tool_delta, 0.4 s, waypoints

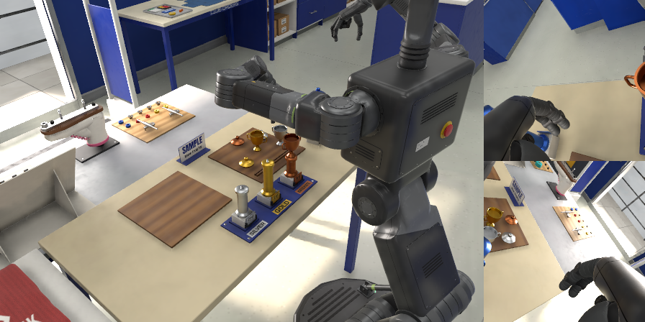R 381 550 1589, 0 100 1, -99 0 14, 69, tips 15 5 124, 23 89 126, 7 88 126, -10 40 66, -21 39 60. L 114 741 1302, 0 100 -1, -100 0 0, 70, tips 15 -4 125, 24 -89 125, 7 -90 126, -10 -40 66, -21 -39 59. Base. Camera 926, -3 58 82, 100 6 0

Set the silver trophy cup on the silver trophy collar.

R500500500500500500501t500500500i500500500m500500500r500500500l500500500 L407507553499499426499t500500500i500500500m500500500r500500500l500500500 B500500500
